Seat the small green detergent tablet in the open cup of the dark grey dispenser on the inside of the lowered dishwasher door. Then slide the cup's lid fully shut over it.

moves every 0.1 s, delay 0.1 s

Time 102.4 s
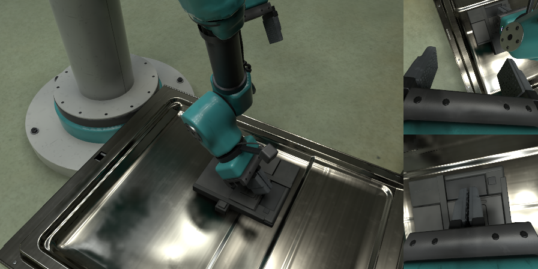C549 R529664354560573466451500413002 L525613409534578447416500446094

R497483502498500497500
R493475505498499496540
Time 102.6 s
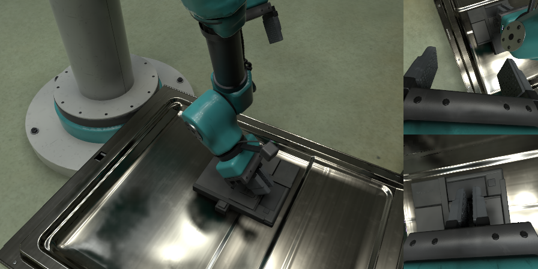C549 R529662354561572465451500413014 L525613409534578447416500445094

R489470507498499496536
R486468508498500496500
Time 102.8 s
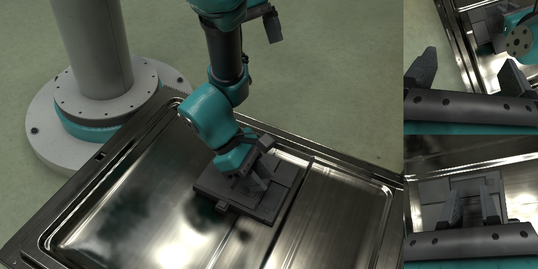C549 R528657355563569465451500413032 L525613409534578447416500446094

R485470509498500496500
R486475509498500496500
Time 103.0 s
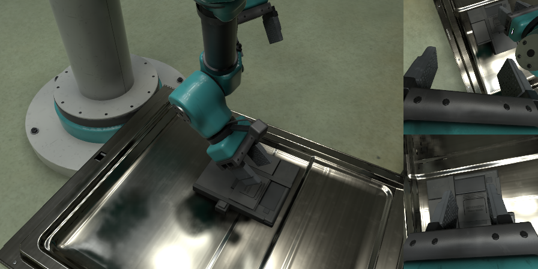C549 R525650356565567464451500413050 L525613409534578447416500446094

R489482507
R492488505499500499500
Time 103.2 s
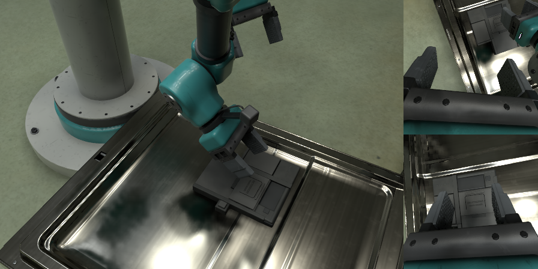C549 R522644358567565463451500413059 L525613409534578447416500446094

hold
hold
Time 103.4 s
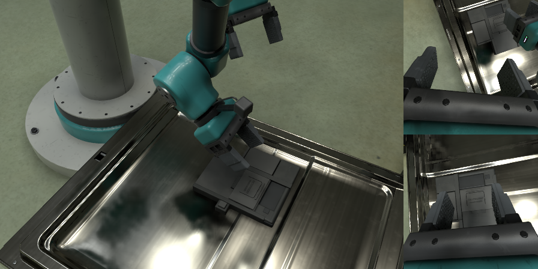C549 R520641359567564462451500413059 L525613409534578447416500446094

hold
R499500500
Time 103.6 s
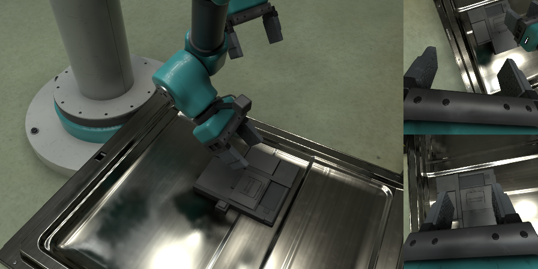C549 R520641359567564462451500413059 L525613409534578447416500446094

hold
hold
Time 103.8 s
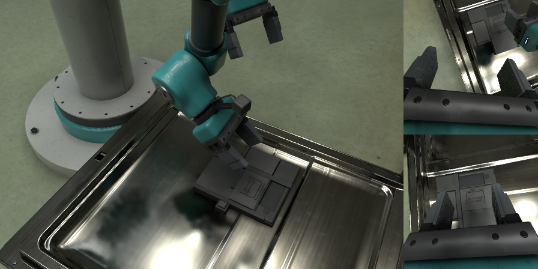C549 R519641359567564462451500413059 L525613409534578447416500446094

hold
hold
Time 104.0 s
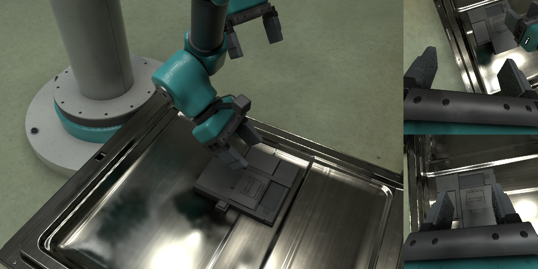C549 R519641359567564462451500413059 L525613409534578447416500446094

hold
hold
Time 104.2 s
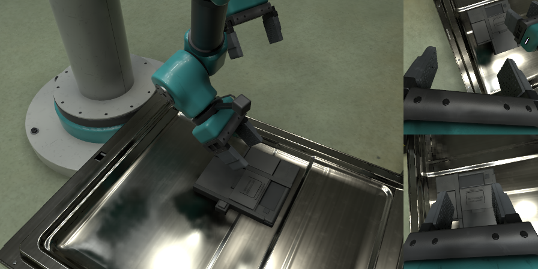C549 R519641359567564462451500413059 L525613409534578447416500446094

hold
hold
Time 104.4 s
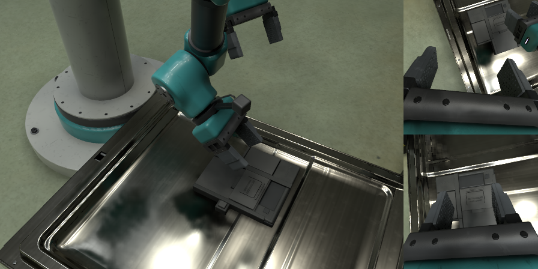C549 R519641359567564462451500413059 L525613409534578447416500446094

hold
hold
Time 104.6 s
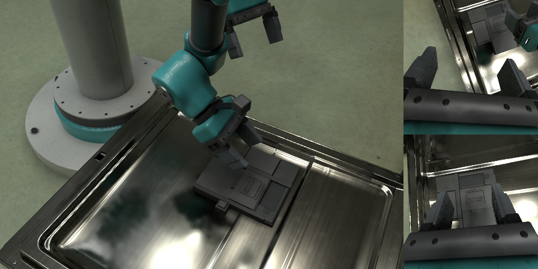C549 R519641359567564462451500413059 L525613409534578447416500446094

done
